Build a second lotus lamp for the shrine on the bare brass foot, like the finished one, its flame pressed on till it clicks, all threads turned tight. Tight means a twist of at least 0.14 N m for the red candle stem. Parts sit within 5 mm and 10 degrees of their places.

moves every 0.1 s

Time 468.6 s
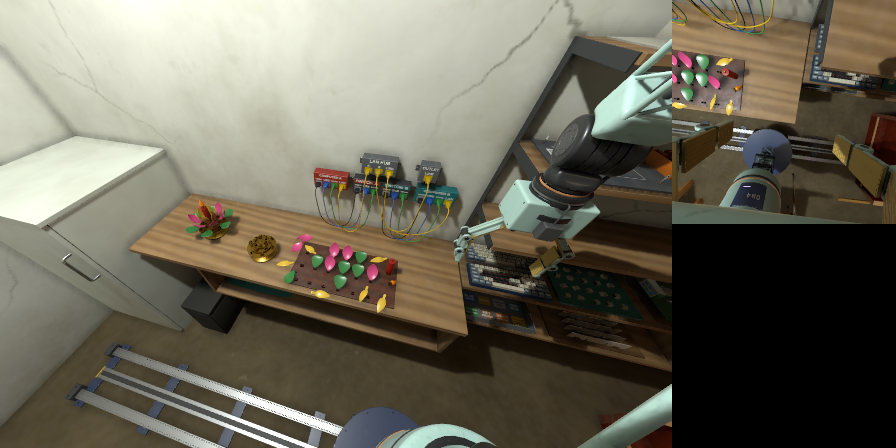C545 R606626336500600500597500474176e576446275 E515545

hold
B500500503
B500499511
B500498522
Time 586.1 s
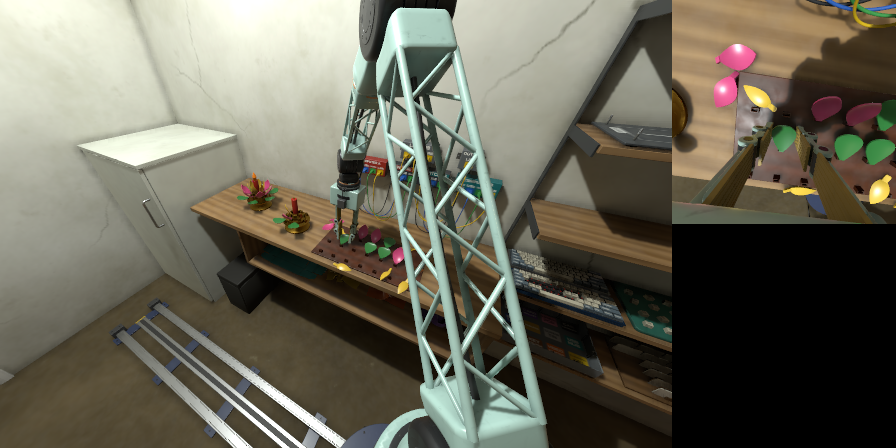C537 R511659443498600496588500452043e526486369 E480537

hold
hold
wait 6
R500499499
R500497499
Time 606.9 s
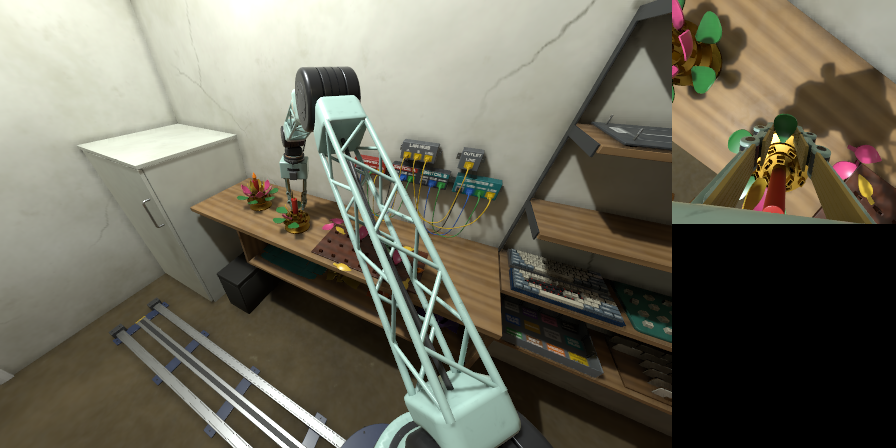C537 R452649493495600504600505500040e495518387 E480537

R500500500500500500500
hold
hold
hold
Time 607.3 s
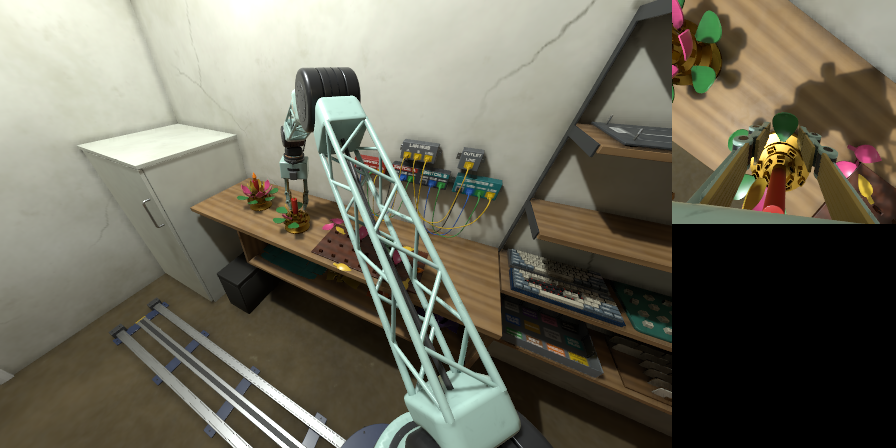C537 R452649492495600504600505500055e495518387 E480537

hold
hold
R500493500
R501485499
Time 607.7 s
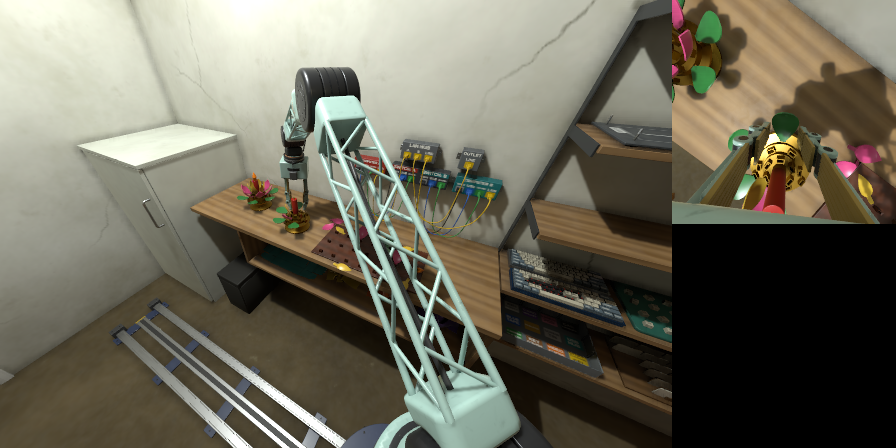C537 R452649492495600504600505500055e495518387 E480537

R502477498
R505475497
R511475494499501500500
R518477490499502500500
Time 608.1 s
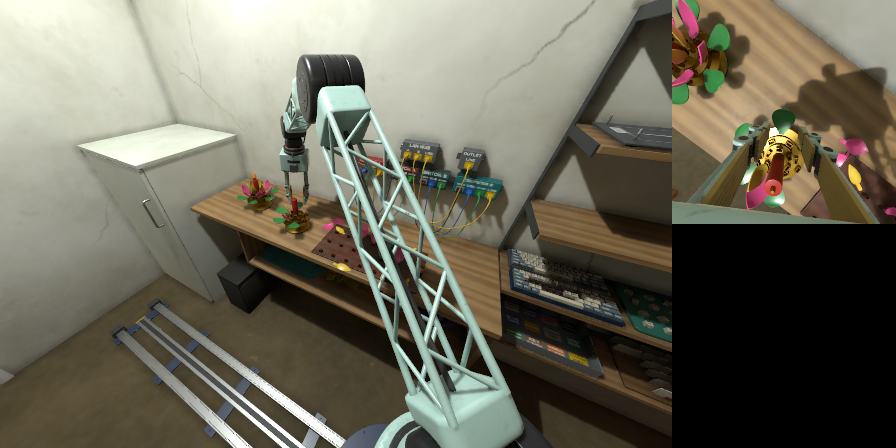C537 R454639491495600504600505500055e497512384 E480537

R526480486499503500500
R533483482499504500500
R540488479498505499500
R546491474498507499495
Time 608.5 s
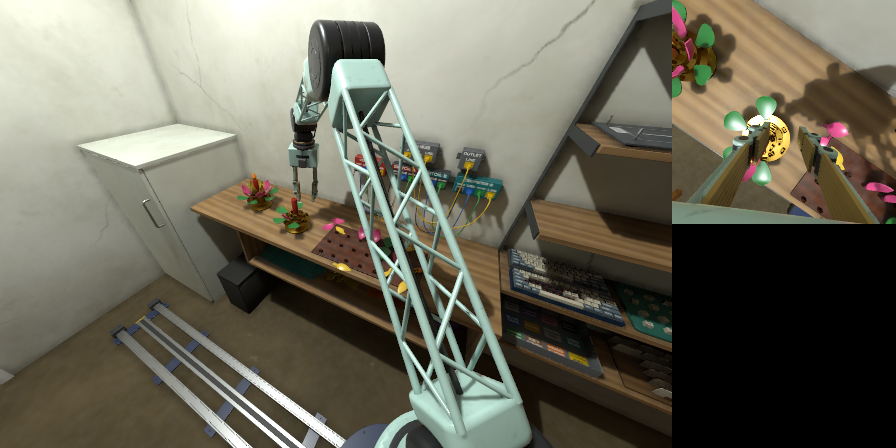C537 R467632484495600504600505494055e505501378 E480537

R551495472497509499500
R556497470497510499500
R558499470496511498500
R558500469496511498500
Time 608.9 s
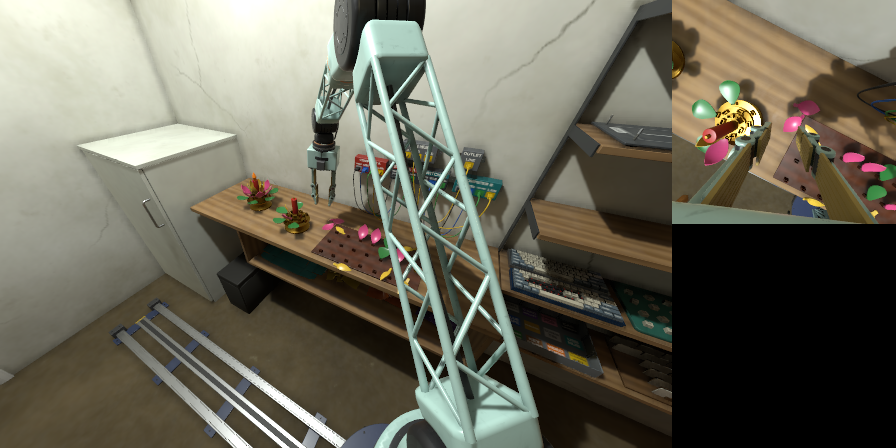C537 R486631474495600503598505482050e517488369 E480537

R558500469496510498500
R558500469496510498500
R558500469496510498500
R558501470496511498500
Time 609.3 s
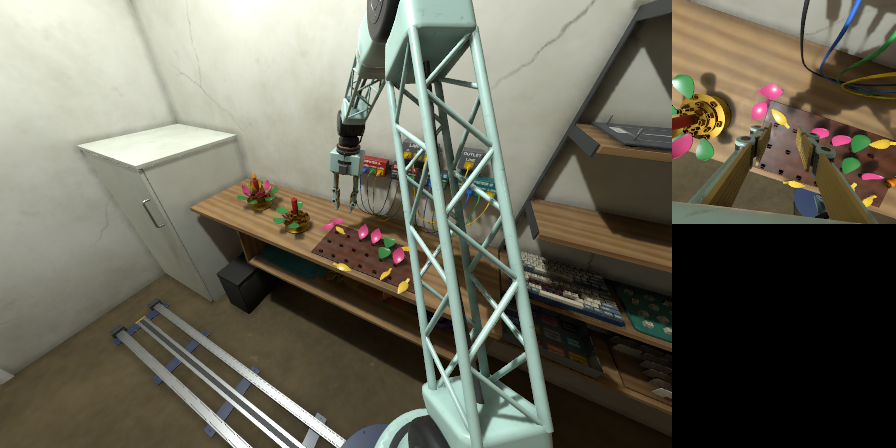C537 R513630459496600500594504466050e530479362 E480537

R558501469496510498500
R556502471496509498500
R550506473497507498500
R543512478497505498500
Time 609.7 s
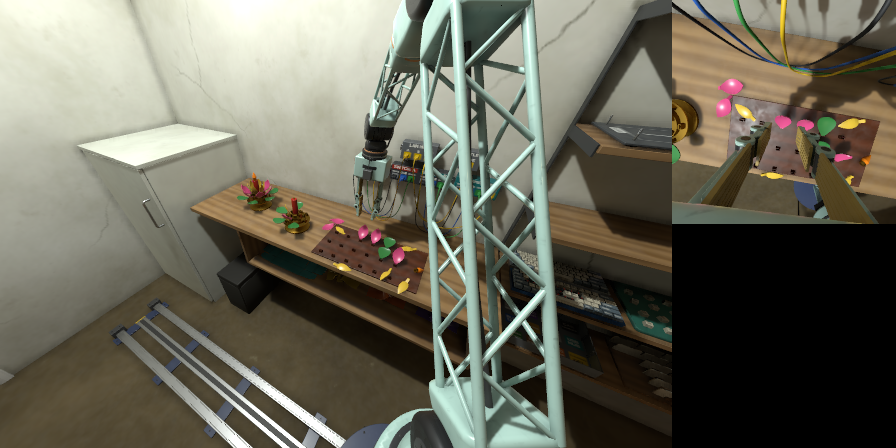C537 R535632447496600497589502454050e541474356 E480537

R532517483
R521521490498501498500
R510519495
R503514499
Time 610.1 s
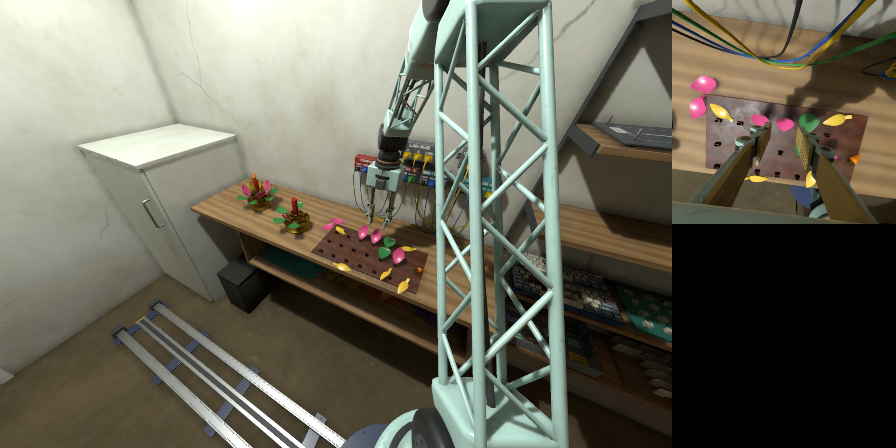C537 R545639441497600496587501451050e546475358 E480537

R500508500
R500504500
hold
hold
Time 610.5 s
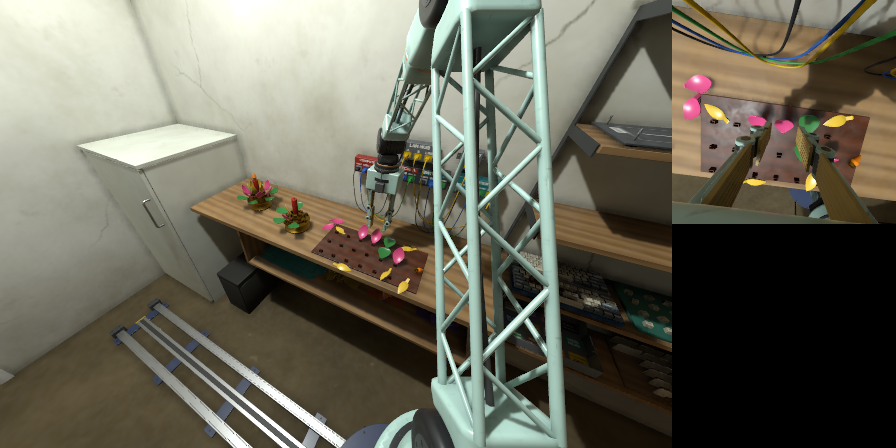C537 R545641441498600495588500452050e546476359 E480537

hold
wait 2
R500503500501500500500
R500506500
R500511500
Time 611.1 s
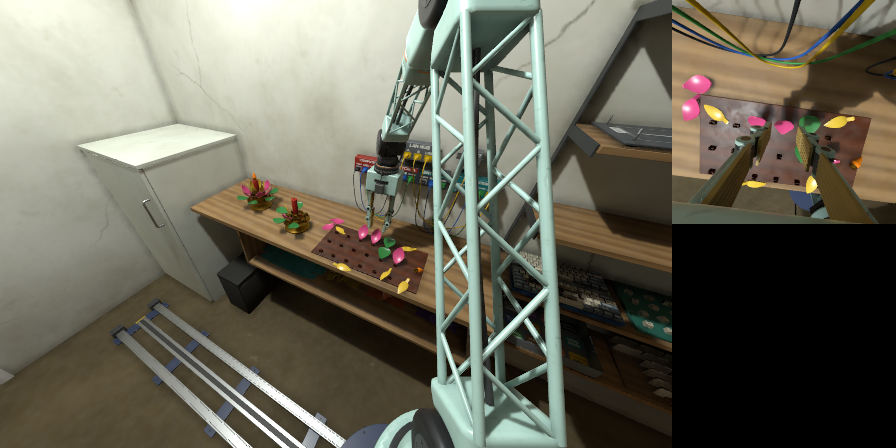C537 R545643442498600496588500452050e546476359 E480537

R500516500
R500518500
R500517500
R500513500
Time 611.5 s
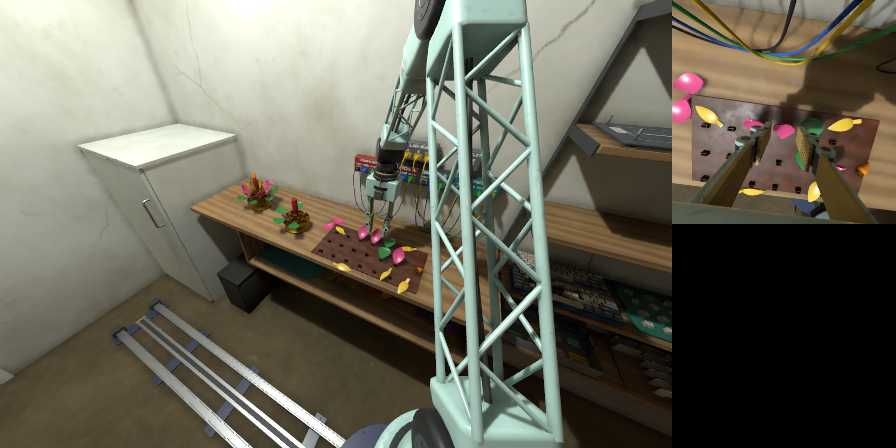C537 R545650441498600496588500452050e546479363 E480537

R500512500
R500510500
R500508500
R500504500
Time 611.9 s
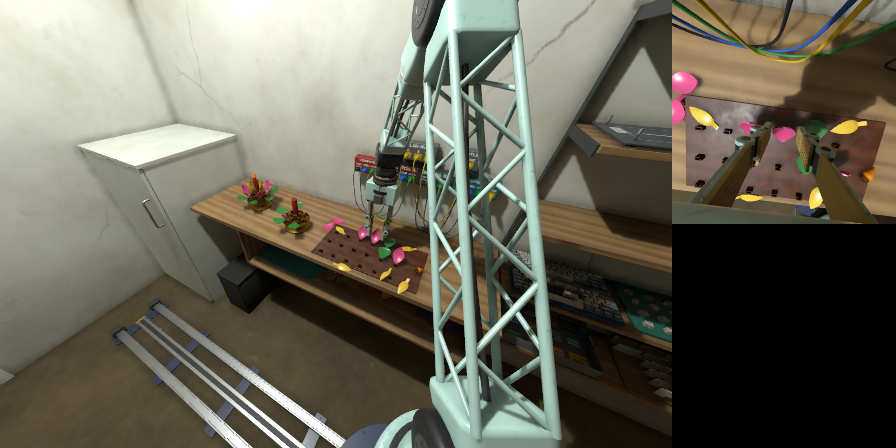C537 R545654441498600496588500452050e546481365 E480537

R500502500
hold
R500501500500500500484
hold
hold
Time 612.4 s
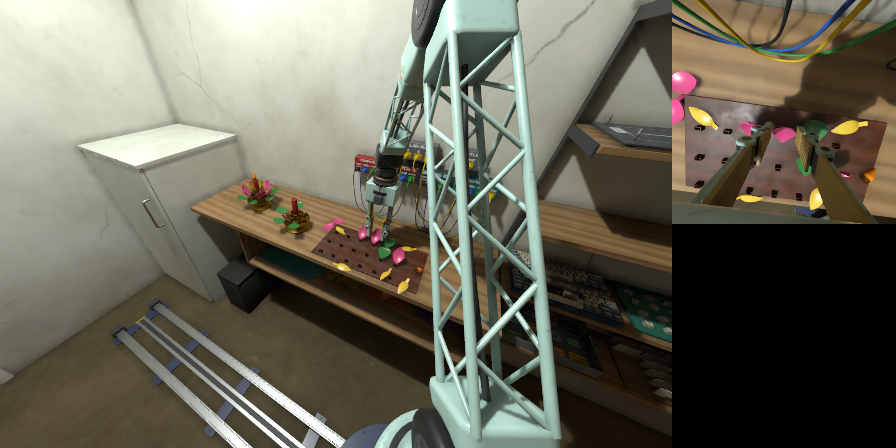C537 R545654441498600496588500452045e546482366 E480537

R500500500
hold
hold
hold
